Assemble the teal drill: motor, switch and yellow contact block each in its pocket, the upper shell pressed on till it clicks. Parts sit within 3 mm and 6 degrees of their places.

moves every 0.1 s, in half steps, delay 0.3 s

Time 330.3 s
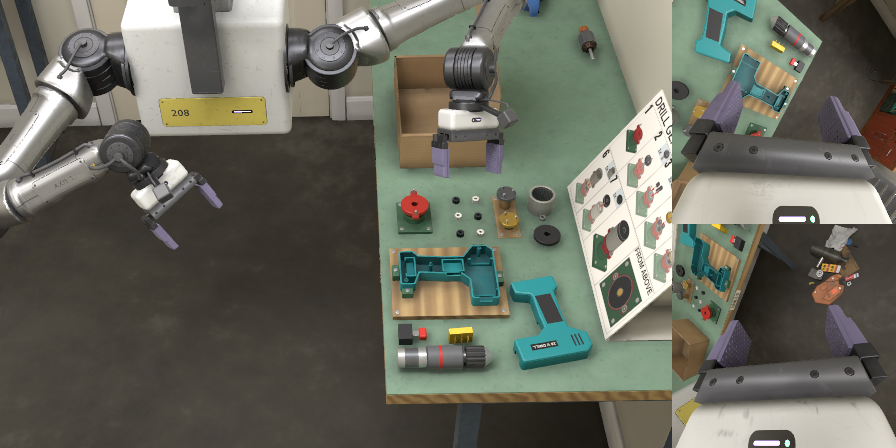C545 R430795550556578472428530437094e331795564 L550786568498584445408477469094e576748671

hold
R500498500 L500498500
R500492500e500492500 L500492500e500492500
R500484500e500484500 L500484500e500484500
R500476500e500476500 L500476500e500474500
R500470500e500470500 L500470500e500468500
R500462500e500462500 L500462500e500462500
R500454500e500456500 L500454500e500458500
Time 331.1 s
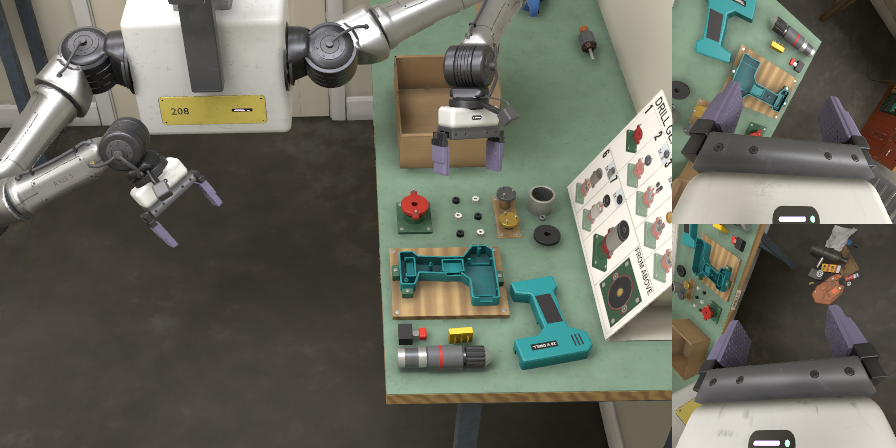C545 R430793550556578472428530437094e331792564 L550784568498584445408477469094e576745671

R500448500e501450497 L500448500e500456500
R500448500e501450497 L500448500e500456500
R500454500e500454500 L500454500e500458500
R500456500e500456500 L500456500e500456500
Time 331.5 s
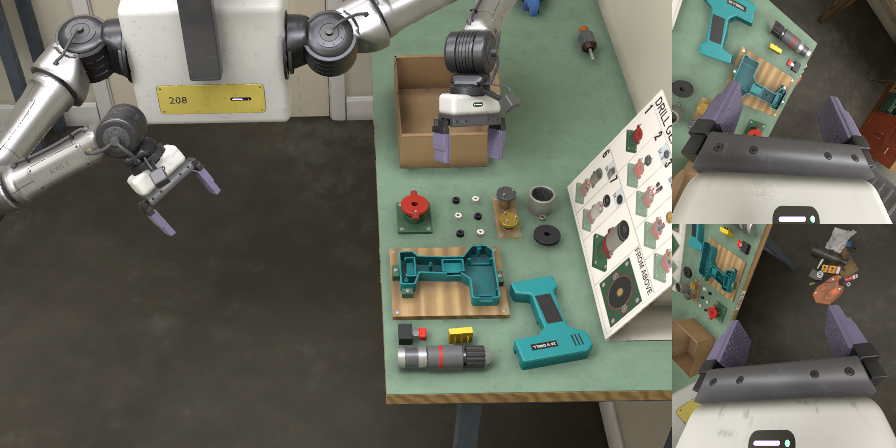C545 R430784551556578472428530437094e331783564 L549775568498584445408477469094e576736671

R500456500e500456500 L500456500e500456500
R500456500e500456500 L500456500e500456500
R500456500e500456500 L500456500e500456500
R500458500e500458500 L500458500e500456500
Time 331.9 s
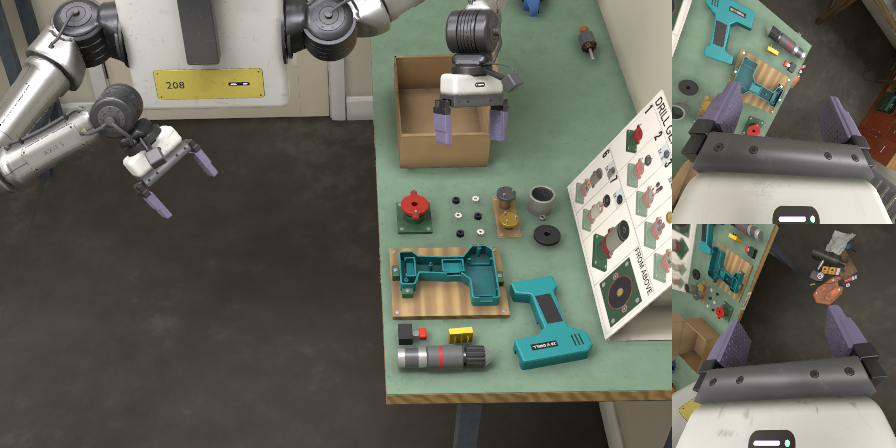C545 R430774551556578472428530437094e331774564 L550765568498584445408477469094e576727671

R500458500e500458500 L500458500e500458500
R500458500e500458500 L500458500e500458500
R500458500e500458500 L500458500e500458500
R500460500e500460500 L500460500e500458500
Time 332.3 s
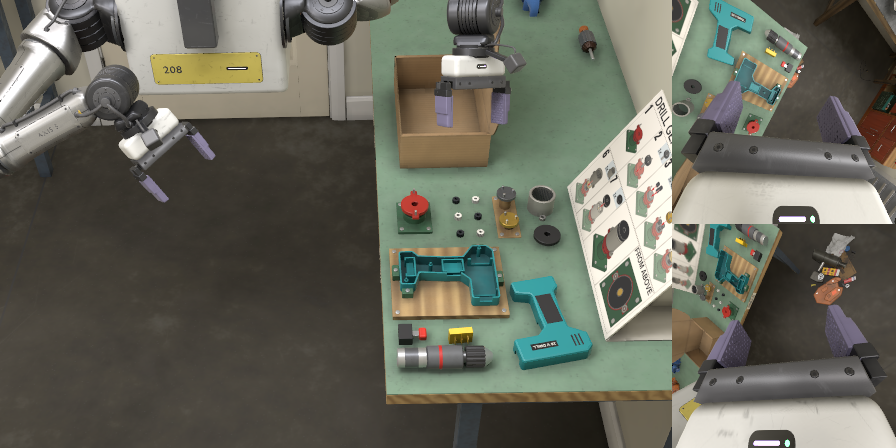C545 R430766550556578472428530437094e331767564 L550757568498584445408477469094e576720671

R500460500e500460500 L500460500e500460500
R500460500e500460500 L500460500e500460500
R500460500e500460500 L500460500e500460500
R500460500e500460500 L500460500e500460500
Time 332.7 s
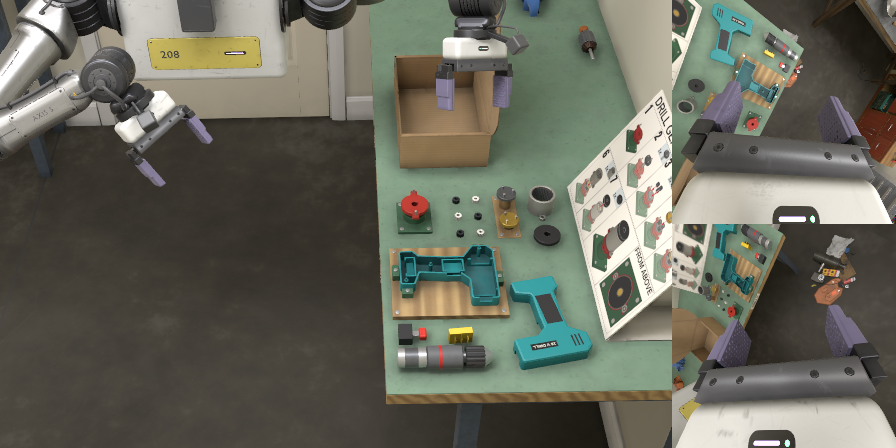C545 R430756550556578472428530437094e331756564 L550748568498584445408477469094e576710671

R500460500e500460500 L500460500e500460500
R500460500e500460500 L500460500e500460500
R500460500e500460500 L500460500e500460500
R500460500e500460500 L500460500e500460500
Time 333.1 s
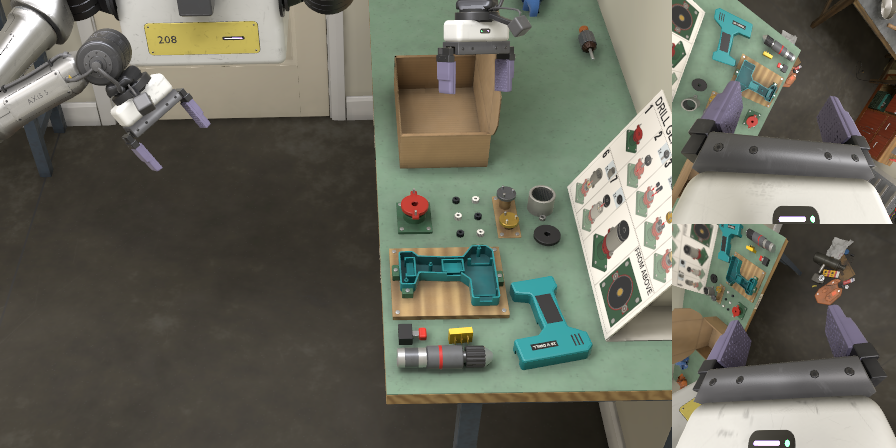C545 R430748551556578472428530437094e331748564 L549739568498584445408477469094e576701671

R500462500e500460500 L500462500e500460500
R500462500e500462500 L500464500e500460500
R500460500e500460500 L500460500e500460500
R500458500e500460500 L500458500e502460499
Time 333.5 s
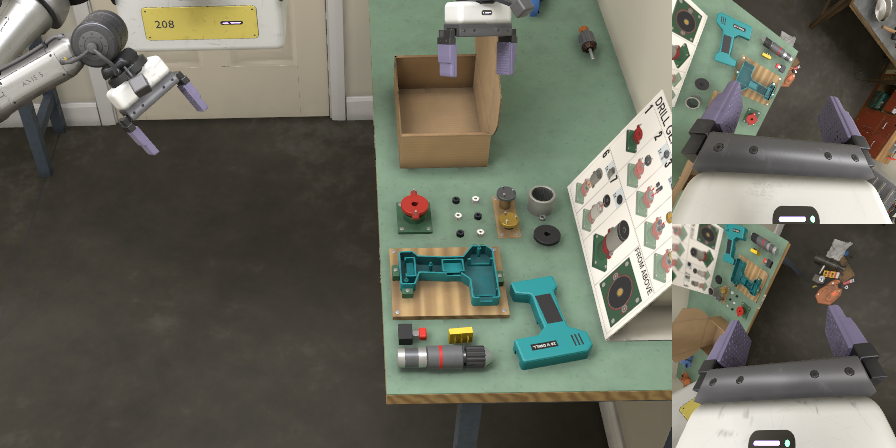C545 R430740550556578472428530437094e331740564 L549731568498584445408477469094e576693671

R500456500e500456500 L500454500e502456499
R500456500e500454500 L500456500e500454500
R500456500e500456500 L500456500e500454500
R500456500e500456500 L500458500e500456500
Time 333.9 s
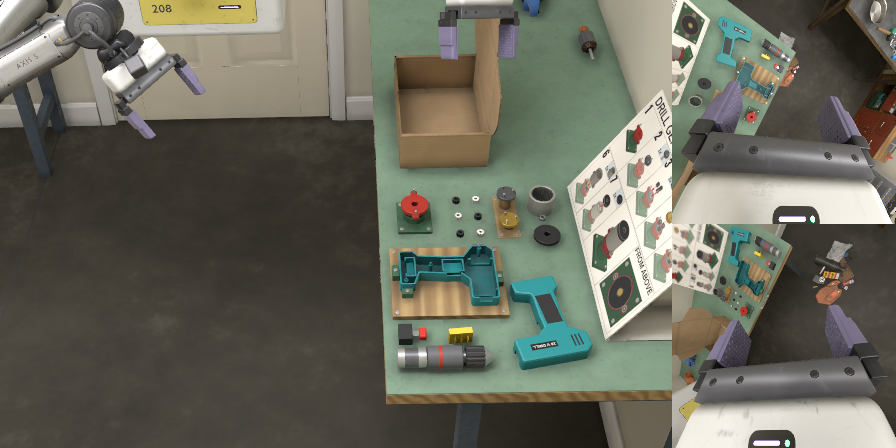C545 R430732550556578472428530437094e331733564 L550724568498584445408478469094e576687671

R500456500e500456500 L500456500e500456500
R500456500e500456500 L500456500e500456500
R500458500e498458501 L500458500e500456500
R500466500e499462503 L500466500e500456500
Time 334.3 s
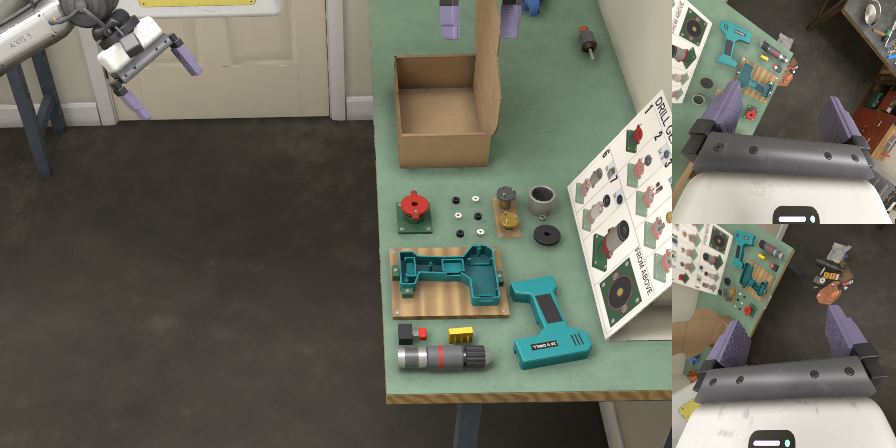C545 R430723550556578472428530437094e331724564 L550714568498584445408477469094e576677671

R500474500e497470504 L500474500e500462500
R500482500e498480501 L500482500e500476500
R500490500 L500490500e500490500
hold
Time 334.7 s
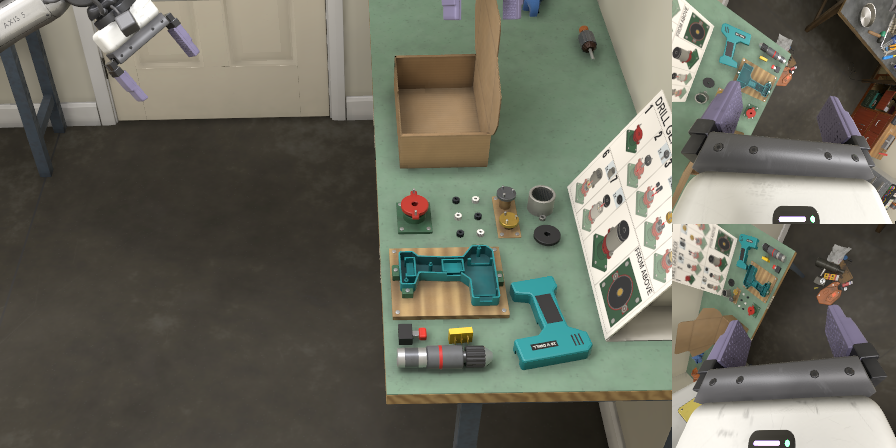C545 R430715550556578472428530437094e331715564 L550706568498584445408477469094e576668671

hold
hold
B500500499
B500502490
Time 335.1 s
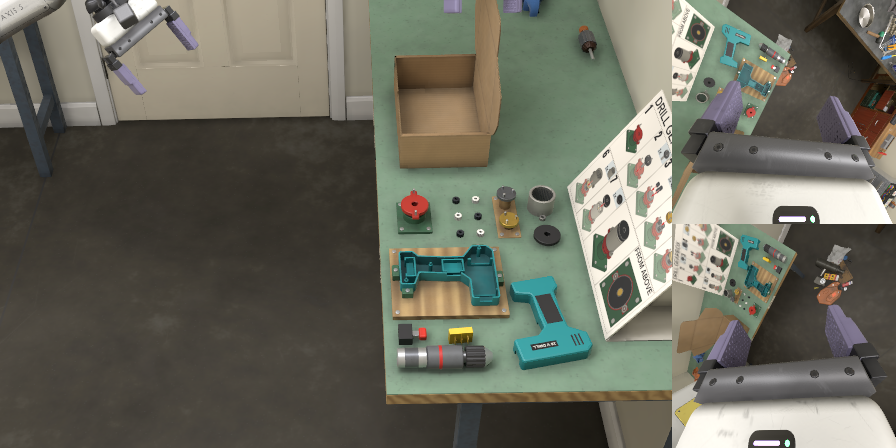C545 R430712551556578472428530437094e331713564 L550704568498584445408478469094e576665671

B500505475
B500508457
B500510443
B499512434
B498512432
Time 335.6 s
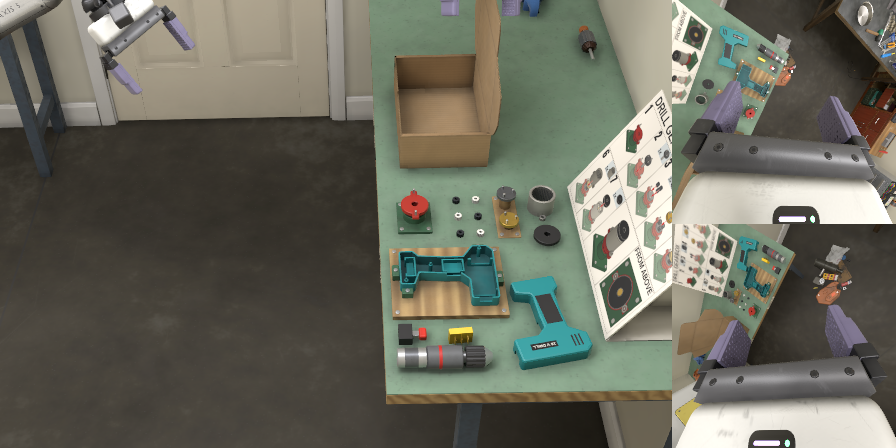C545 R428712551555578471426530439094e329713567 L548704565496584445407477472094e578665667

B498511436
B498510446
B498507461
B499504479
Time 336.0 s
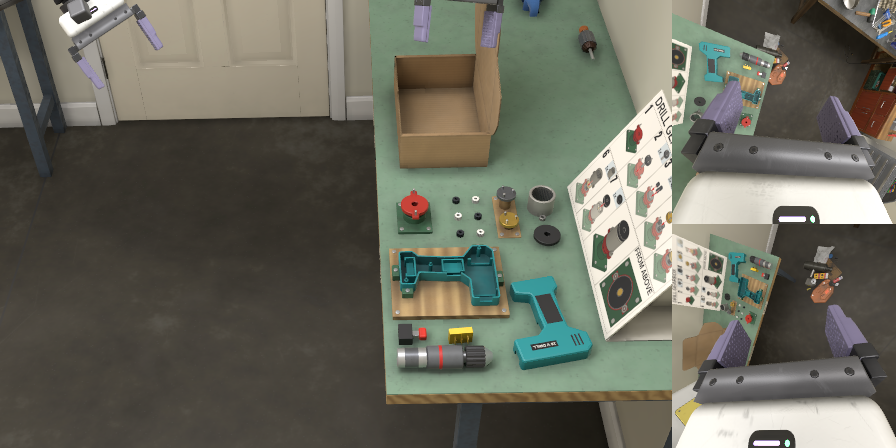C545 R414712553549578461417530453094e320713587 L535704546487584447403478489094e582665641

hold
hold
hold
hold
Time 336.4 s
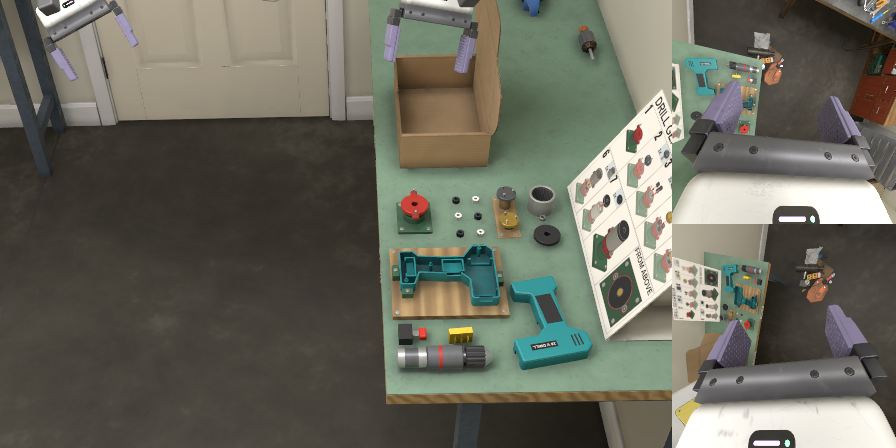C545 R405712557544578455412530464094e316713602 L524704535480584449403478501094e583665623

hold
hold
hold
L501502497500498500500
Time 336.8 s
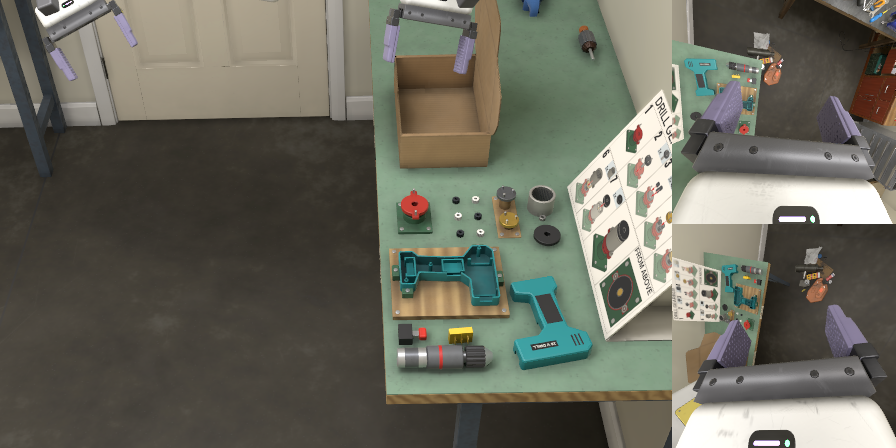C545 R406712557544578456412530463094e316713602 L524704535480584449403477501094e583665624

L504508491504496498500
L508516480506492499500
L512526471508486498500
L514536463512480496500e502518447
L518546457513476495500e499528433
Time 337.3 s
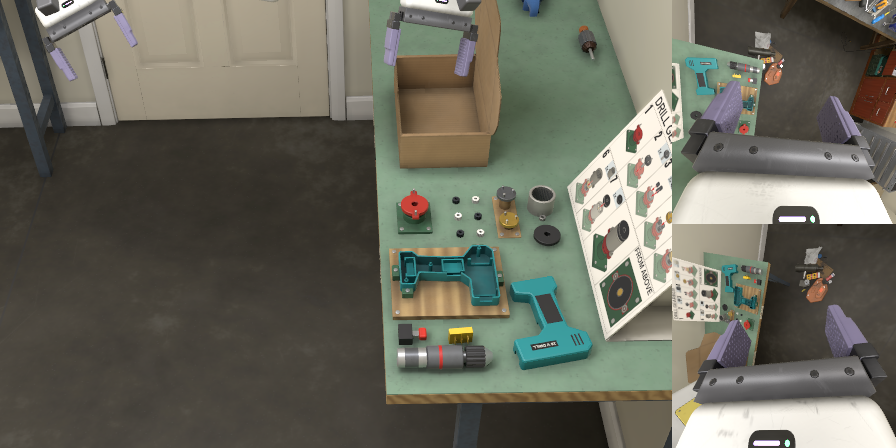C545 R406712557544578456412530463094e316712602 L525705533482585450402478497094e583665621

L520556449514470493500
L524570447516464492500
L525584444516460492500
L527598445515454490500
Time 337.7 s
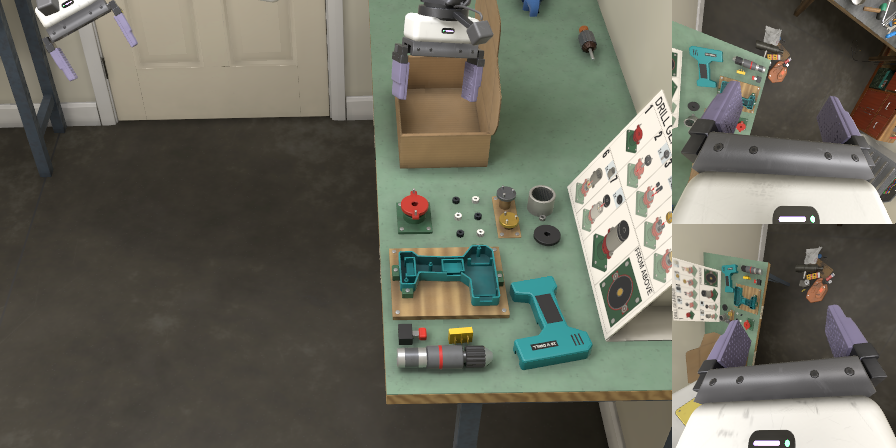C545 R406712557544578456412530464094e316712602 L529714524493589456404482479094e583670608

L527610449514450488500
L527620456512446485500
L526628464509446484500
L522634473504446482500e468606444
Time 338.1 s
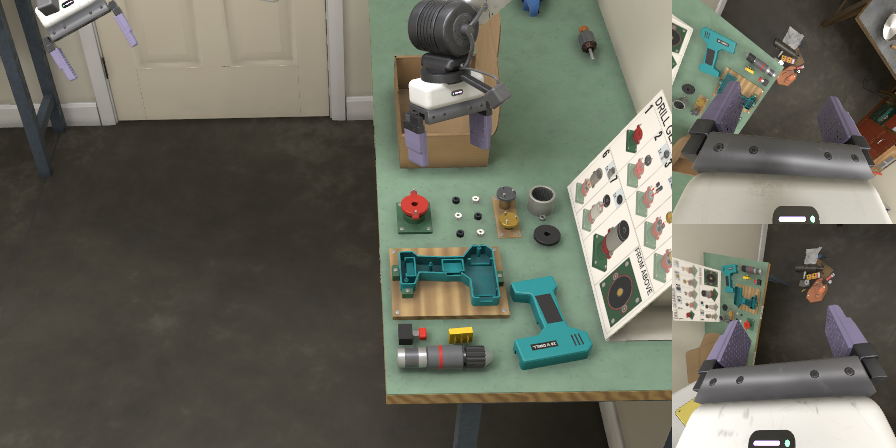C545 R406712557544578456412530463094e316712602 L534731514509593465412491452094e581679595

L521638484500446479500e462618454
L519642497500446478500e462620470
L516638505495452478500e457620482
L510630511493458479500e454616495
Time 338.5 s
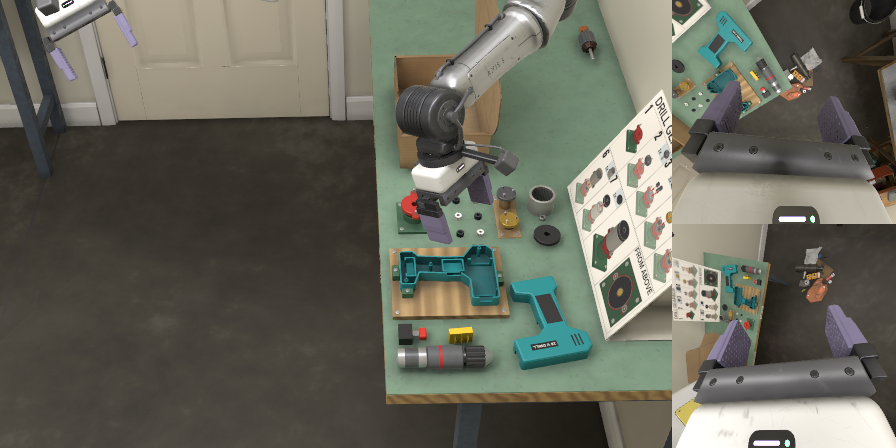C545 R406712557544578456412529463094e316712602 L539761507533592480441504420094e574705579

L507624517491462478500e453610505
L501614520489468479500e454600511
L500604525487472480500e455592517
L498592530488476481500e456584523
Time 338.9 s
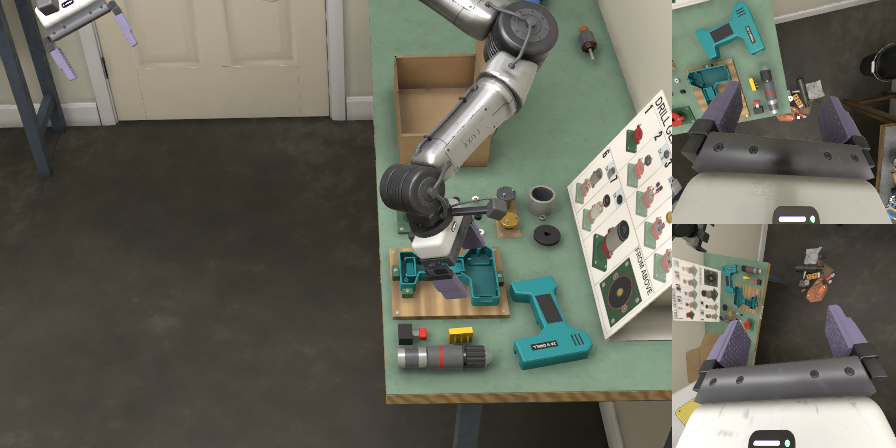C545 R406712557544578456412529464094e316712602 L542789509552585491470508405094e565729577

L498582535491480482500e459572526
L498572535493482486500e464562526
L498560535493486488500e467550524
L498546530496488488500e475538520
